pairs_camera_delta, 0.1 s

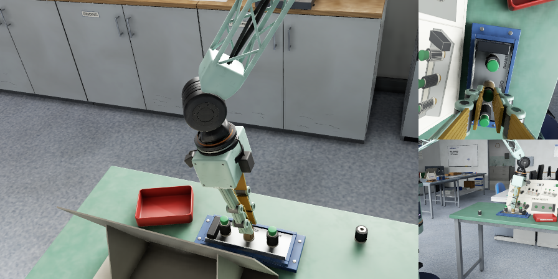R 88 194 1084, 29 78 55, 35 -62 70, 19. Camera 921, -11 -77 -63

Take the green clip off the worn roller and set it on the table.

position x=+1 y=+0 z=-1 rotation rx=-0.2 ry=-0.1 rz=+0.2 grip=-19
